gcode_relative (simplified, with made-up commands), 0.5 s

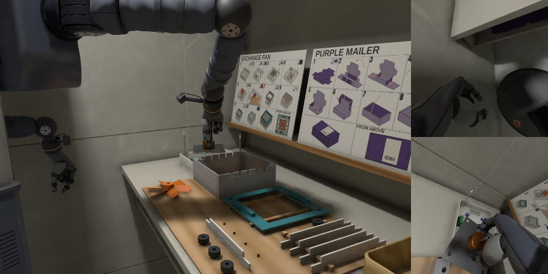R 500 -267 920, -1 0 -100, 82 57 -1, 36, tips 15 20 124, 24 71 125, 6 72 125, -10 42 56, -22 41 51. L 156 130 787, -40 4 -91, -92 -3 40, 10, tips 15 -29 125, 15 -64 125, 6 -44 74, -10 -40 66, -22 -39 60. Base. Camera -427 -875 1189, 81 54 -22, 55 -83 -3

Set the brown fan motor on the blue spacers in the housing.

T1 G91 G1 X53.6 Y25.9 Z-0.1 A0.1 B-0.3 C12.1 S21.0
T1 M100 (thumb) 2.0 0.1 -0.7
T1 M100 (ring) 0.1 0.8 -0.9
T1 M100 (little) -0.4 1.0 0.1
T2 G91 G1 X0.0 Y0.0 Z0.0 A0.0 B0.0 C0.0 S10.1
